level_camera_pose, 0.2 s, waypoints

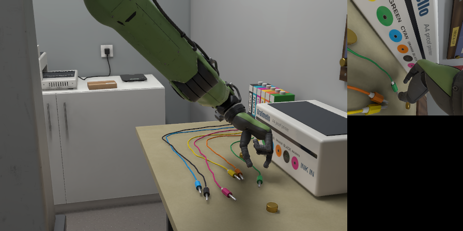R 226 409 939, -5 79 -61, 100 0 -9, 15, tips 15 26 124, 15 68 126, 6 44 74, -10 40 66. Base. Camera 461, 0 28 96, 100 1 0
R557602485495579439600500491015t500500500i500500500m500500500r500500500 B500500500

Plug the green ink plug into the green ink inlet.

R558603484494579439599499489016m500500501
